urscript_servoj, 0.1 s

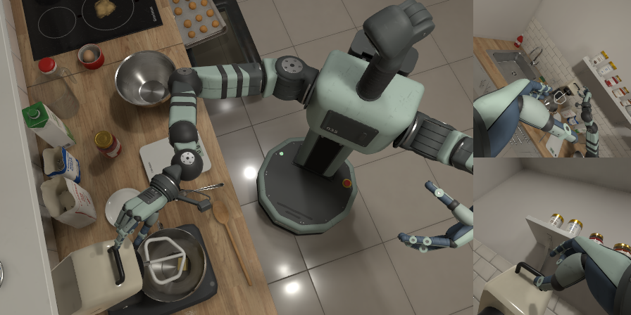R joints 105 57 107 94 23 48 -76, 669 -326 1432, 91 -7 -42, 39 -25 89, 31, tips 12 9 104, 12 69 105, 5 36 62, -8 34 55. L joints 148 50 102 82 68 -39 38, 408 131 1573, 0 -100 -7, -91 -3 42, 81, tips 13 10 103, 18 -89 104, 3 -89 105, -11 -90 102. Torso joints 811. Camera 658 -88 2235, -29 -14 -95, -44 90 0
servoj([1.8384, 1.0009, 1.8618, 1.6323, 0.3934, 0.8296, -1.3336]) # right
rq_move(156) # right
set_thumb([0.012, 0.009, 0.104]) # right
set_index([0.012, 0.069, 0.105]) # right
set_middle([0.005, 0.036, 0.062]) # right
set_ring([-0.008, 0.034, 0.055]) # right
servoj([2.5880, 0.8675, 1.7823, 1.4361, 1.1851, -0.6738, 0.6569]) # left
rq_move(0) # left
set_thumb([0.013, 0.010, 0.103]) # left
set_index([0.018, -0.089, 0.104]) # left
set_middle([0.003, -0.089, 0.105]) # left
set_ring([-0.011, -0.090, 0.102]) # left
set_torso([0.811])

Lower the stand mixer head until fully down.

servoj([1.8518, 0.9321, 1.8644, 1.5789, 0.4692, 0.9199, -1.3059]) # right
rq_move(177) # right
set_thumb([0.012, 0.013, 0.104]) # right
set_index([0.012, 0.065, 0.105]) # right
set_middle([0.005, 0.037, 0.062]) # right
